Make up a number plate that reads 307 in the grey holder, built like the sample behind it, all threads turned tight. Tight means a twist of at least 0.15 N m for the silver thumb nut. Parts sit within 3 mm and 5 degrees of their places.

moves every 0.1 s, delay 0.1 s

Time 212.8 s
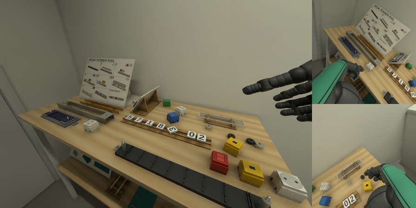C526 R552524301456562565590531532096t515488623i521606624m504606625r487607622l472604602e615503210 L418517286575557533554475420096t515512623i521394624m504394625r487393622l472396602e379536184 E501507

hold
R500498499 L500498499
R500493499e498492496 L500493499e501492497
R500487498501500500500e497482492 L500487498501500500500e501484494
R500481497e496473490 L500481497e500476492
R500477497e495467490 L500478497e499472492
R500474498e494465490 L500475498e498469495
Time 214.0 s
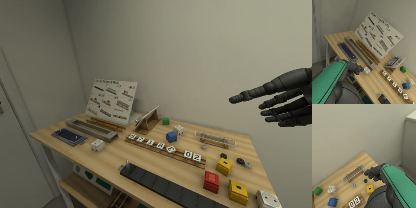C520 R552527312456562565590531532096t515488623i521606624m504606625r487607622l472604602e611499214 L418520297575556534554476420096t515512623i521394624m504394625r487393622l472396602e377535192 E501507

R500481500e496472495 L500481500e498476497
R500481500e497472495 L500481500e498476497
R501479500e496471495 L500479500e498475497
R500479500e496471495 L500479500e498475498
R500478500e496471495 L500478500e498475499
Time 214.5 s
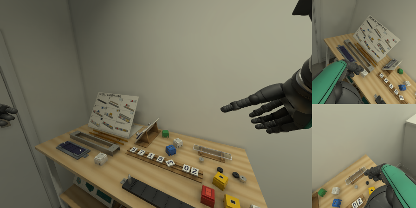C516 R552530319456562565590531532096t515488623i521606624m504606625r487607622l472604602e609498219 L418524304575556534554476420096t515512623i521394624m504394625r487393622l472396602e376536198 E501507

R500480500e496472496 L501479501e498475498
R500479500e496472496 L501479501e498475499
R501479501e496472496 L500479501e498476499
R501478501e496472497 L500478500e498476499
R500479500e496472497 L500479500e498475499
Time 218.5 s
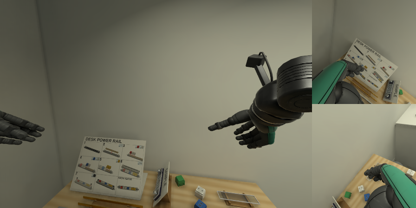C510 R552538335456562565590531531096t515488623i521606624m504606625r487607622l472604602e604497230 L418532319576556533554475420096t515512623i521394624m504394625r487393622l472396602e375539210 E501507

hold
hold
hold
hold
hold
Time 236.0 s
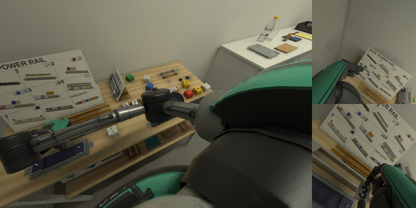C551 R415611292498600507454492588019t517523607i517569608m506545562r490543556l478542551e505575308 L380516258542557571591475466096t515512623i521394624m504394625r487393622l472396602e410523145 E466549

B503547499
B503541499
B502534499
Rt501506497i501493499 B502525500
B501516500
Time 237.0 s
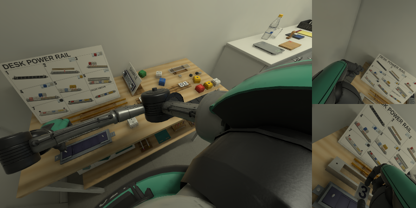C551 R414611292498600507454492588019t518523607i517569609m506545562r490543556l478542551e501575307 L380516258542557571591475466096t515512623i521394624m504394625r487393622l472396602e407523143 E466549

hold
R499509499
R498519499e499500500
R499534499e500500500
R499542500e502505497
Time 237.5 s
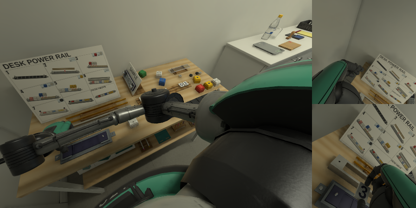C551 R414618292498600508454492589019t518523607i517569609m506545562r490543556l478542551e502575307 L380516258542557571591475466096t515512623i521394624m504394625r487393622l472396602e407523143 E466549

R500540499e504509494
R500530499
R500516499
hold
hold
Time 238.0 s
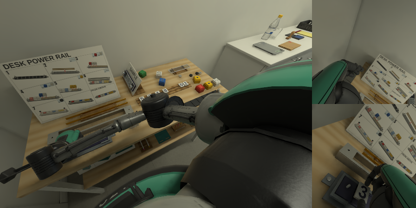C551 R414632292498600507454492589019t518523607i517569609m506545562r490543556l478542551e503579304 L380516258542557571591475466096t515512623i521394624m504394625r487393622l472396602e407523143 E466549

hold
R501500501499499500500
R502501501
R503503501499500501500t499505498i501492497
R504504501499500501500
R505504502499499501500
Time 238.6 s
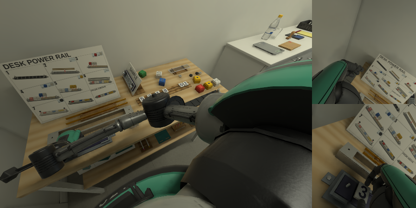C551 R414632292497600506454493588019t518523607i517569609m506545562r490543556l478542551e504579305 L380516258542557571591475466096t515512623i521394624m504394625r487393622l472396602e407523143 E466549

R505504502499499501500
R503504501
R501503500
R500503500
R500503500
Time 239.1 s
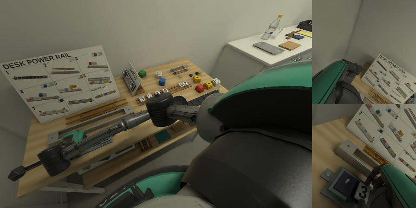C551 R416635292496600505453494588019t517523607i517569609m506545562r490543556l478542551e506580306 L380516258542557571591475466096t515512623i521394624m504394625r487393622l472396602e407523143 E466549

R500503500
R500503500
R500500500
hold
hold
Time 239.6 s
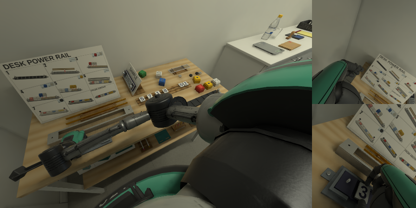C551 R416635292496600505453494588019t517523607i517569609m506545562r490543556l478542551e506581306 L380516258542557571591475466096t515512623i521394624m504394625r487393622l472396602e407523143 E466549

hold
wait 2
R500499499
R500499498
R499500497
R499500497499500500500
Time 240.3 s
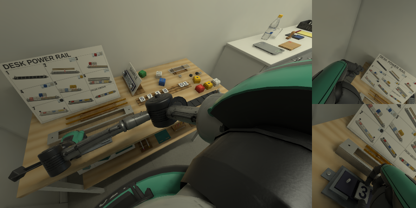C551 R416635292496600505453494588019t517523607i517569609m506545562r490543556l478542551e506581305 L380516258542557571591475466096t515512623i521394624m504394625r487393622l472396602e407523143 E466549

R500500499497500500500
R500501501494500501500
hold
hold
hold
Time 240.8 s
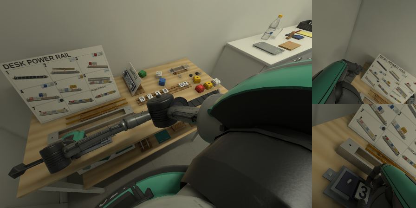C551 R415636292495600499453498588019t517523607i517569609m506545562r490543556l478542551e507581306 L380516258542557571591475466096t515512623i521394624m504394625r487393622l472396602e407523143 E466549

hold
Rt500503499i501496498
Rt501500500i500499500
Rt500499500i500501500
Rt500498500i500502500
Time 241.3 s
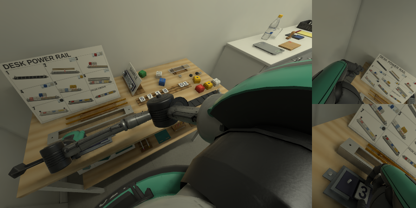C551 R415635292495600499453498588020t517523607i517570609m506545562r490543556l478542551e507581306 L380516258542557571591475466096t515512623i521394624m504394625r487393622l472396602e407523143 E466549

Rt499497500i500503500
Rt499497500i499503500
Ri499504499m500499505r500499502l500499503
Rm500499506r500498506
Rm500500506r500499504l501498506
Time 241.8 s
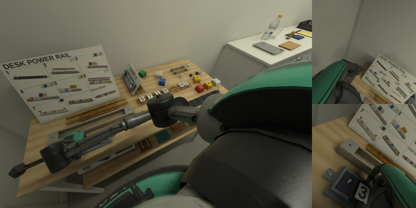C551 R415635292495600499453498588025t516519607i516575608m506544566r490542558l478541553e507581306 L380516258542557571591475466096t515512623i521394624m504394625r487393622l472396602e407523143 E466549

Rm500500506r500497504
Rm500500505r500498504l500500503
Rm500499504l500500502
R502493501m500500503l500500502
R505481504r500500502
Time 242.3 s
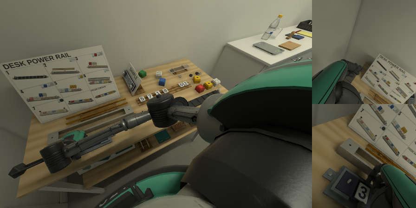C551 R416635292495600499453498588025t516519607i516575608m506544573r490539564l478539559e507581306 L380516258542557571591475466096t515512623i521394624m504394625r487393622l472396602e407523143 E466549

R514473512i500499499m500500501r500501501
R527473523500500499500r500501501
R538478532e537490530
R543482536e544489530
R544486537e548489526
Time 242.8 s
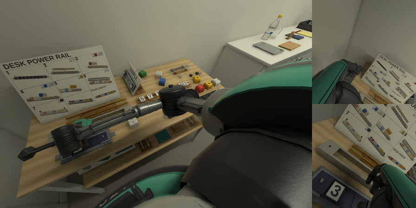C551 R427624301495600500453498588025t516519607i516575607m506544574r490540566l478539559e517578315 L380516258543557571590475466096t515512623i521394624m504394625r487393622l472396602e407523143 E466549

R544490537e550489522
R545492537
R545493538500500498500
R545494538
R545495538
